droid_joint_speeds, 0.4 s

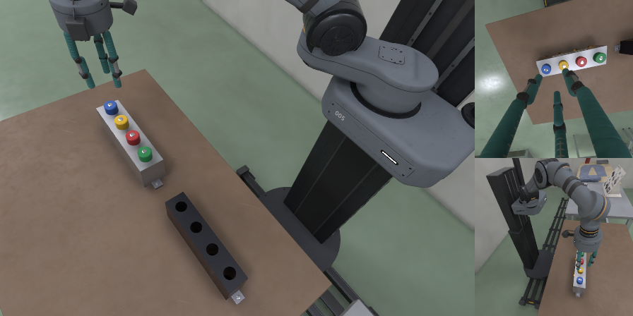R joints 59 -18 52 61 -23 80 -94, 501 -444 221, -1 0 -100, -51 86 0, 52. Torso joints 845. Base. Camera 646 152 726, -43 -39 -82, -78 61 12

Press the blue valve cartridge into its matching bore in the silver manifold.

done
